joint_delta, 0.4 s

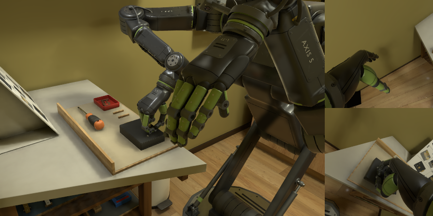R joints 89 37 -114 127 -144 76 -77, 416 -102 33, 0 0 -100, 100 2 0, 0, tips 18 37 106, 23 55 108, 6 45 63, -10 43 57, -22 42 52. L joints 63 23 -19 98 31 -115 22, 558 226 265, 0 0 -100, -100 0 0, 96, tips 15 12 123, 21 -106 124, 4 -106 125, -13 -107 122, -28 -104 102. Torso joints 401. Base. Camera 833 482 470, -55 -71 -44, -80 60 2

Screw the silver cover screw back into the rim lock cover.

R449383569424628753796500t501507496i498491494m500500500r500500500l500500500 B500500500
